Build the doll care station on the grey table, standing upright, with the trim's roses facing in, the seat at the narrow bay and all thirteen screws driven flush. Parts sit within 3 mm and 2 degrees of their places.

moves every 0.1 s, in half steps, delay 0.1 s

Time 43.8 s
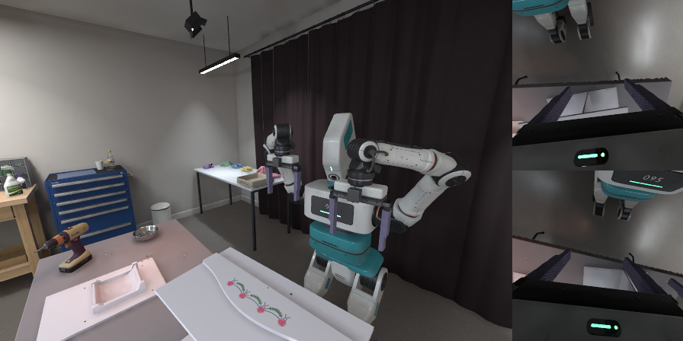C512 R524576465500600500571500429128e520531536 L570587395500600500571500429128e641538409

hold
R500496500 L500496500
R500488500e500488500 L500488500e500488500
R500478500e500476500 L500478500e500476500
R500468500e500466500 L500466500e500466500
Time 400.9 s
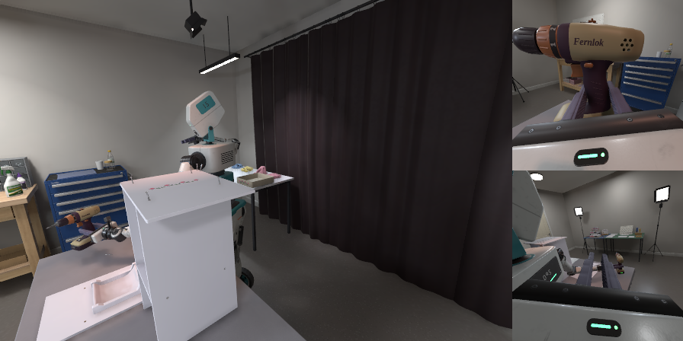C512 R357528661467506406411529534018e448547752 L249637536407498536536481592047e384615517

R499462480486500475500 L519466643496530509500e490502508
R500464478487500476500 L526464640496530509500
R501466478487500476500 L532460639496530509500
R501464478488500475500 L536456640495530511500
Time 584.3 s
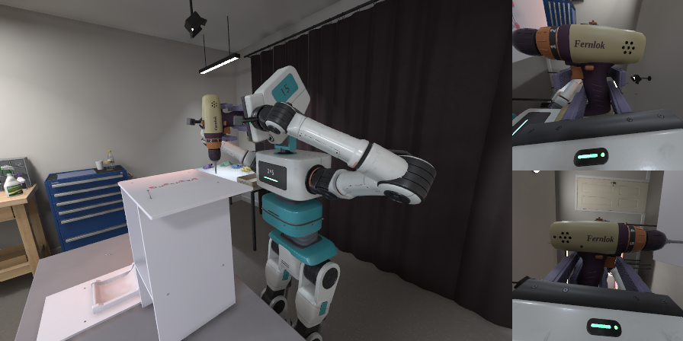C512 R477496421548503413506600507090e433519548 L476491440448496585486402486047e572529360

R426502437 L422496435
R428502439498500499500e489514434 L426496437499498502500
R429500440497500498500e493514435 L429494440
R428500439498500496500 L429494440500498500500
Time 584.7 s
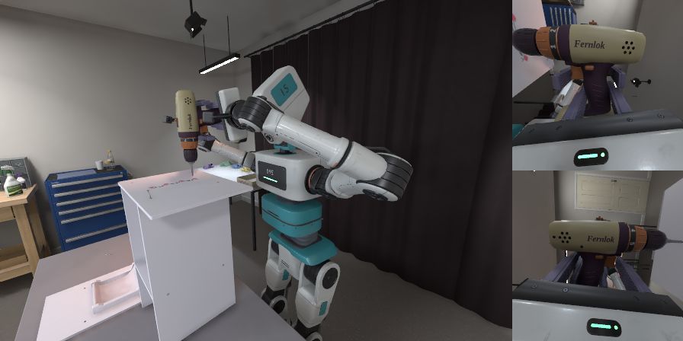C512 R461496407551503414506600507090e430523533 L459492426448497585485402487047e559528360

R426500440 L428494439498498499500
R430500442498502499500 L430494442498498499500
R441500451497502498500 L442492452e446488518
R457498464 L458492465
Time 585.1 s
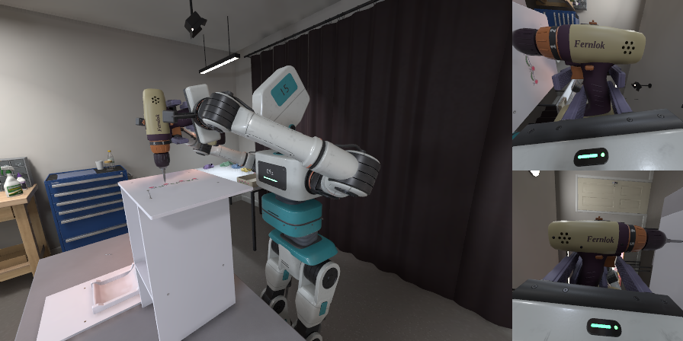C512 R445497394551501414507600506090e432526516 L443493413448499585483402489047e545526363

R476498482 L478488482
L495490497
R501498503500502500500
hold
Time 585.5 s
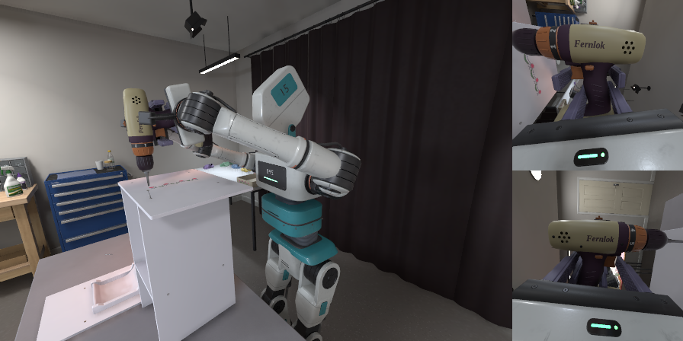C512 R440497390551500414508600505090e433527512 L438493409447498585484402488047e541525365

R502498501 L504492500
hold
hold
hold
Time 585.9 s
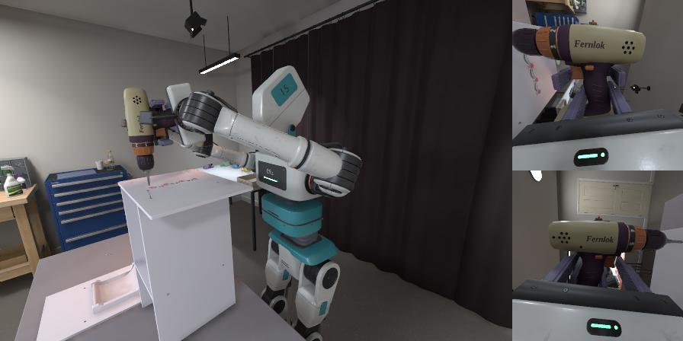C512 R440497390551500414508600505090e433526512 L439493409447498585484402488047e542525365

hold
hold
R503498502 L502492504
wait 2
R502498504
hold
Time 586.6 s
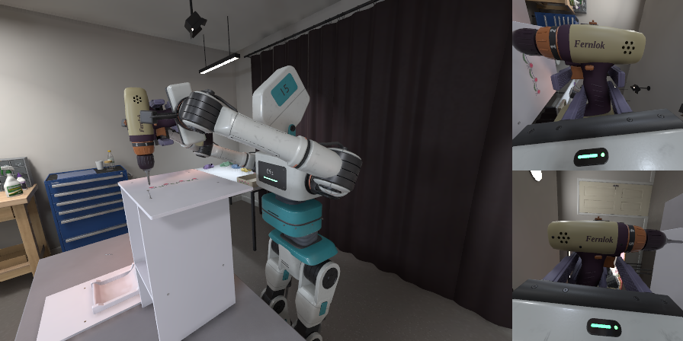C512 R441497390551500414508600505090e433526512 L439492409447498585484402488047e542525365

L502494501
R501506498 L498500499
R498512496500498500500 L496506495
R498512496500496500500 L496506495
